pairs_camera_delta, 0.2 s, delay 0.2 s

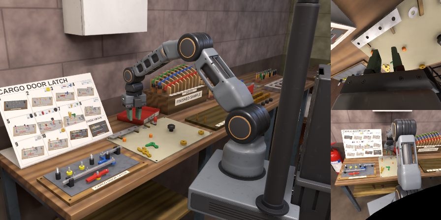R -139 28 1338, -4 95 32, 88 -12 45, 28. Base. Camera 562, 3 -94 -33

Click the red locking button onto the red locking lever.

position x=+48 y=-28 z=+86 rotation rx=+0.2 ry=+4.8 rz=+1.5 | base forward=+0 left=+0 turn_left=+0.0
